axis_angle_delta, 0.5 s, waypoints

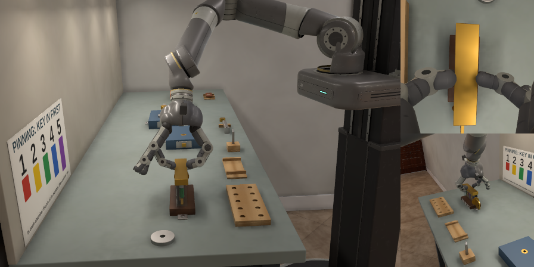R 616 152 97, 16 42 -90, 97 -25 6, 25, tips 0 -27 158, 30 105 172, 0 22 161, -30 97 175. Base. Camera 850 1132 504, -27 -92 -30, -96 29 -3

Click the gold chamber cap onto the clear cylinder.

position: 0.0 -0.1 -1.2; rotation: -0.84 0.22 0.50 0.2; gripper: 1.0; thumb: 0.0 1.3 -0.6; index: 0.0 0.4 -0.2; middle: 0.0 -2.1 -1.2; ring: 0.0 -0.2 0.1
base: 0.0 0.0 0.0
